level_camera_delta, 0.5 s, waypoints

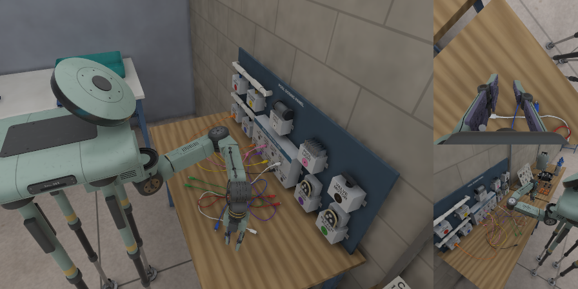R 62 951 580, -6 99 -16, -93 0 36, 30. Base. Camera 1072, 0 63 77, 100 0 0

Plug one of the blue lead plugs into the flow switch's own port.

R500499501499500500500 B499564500
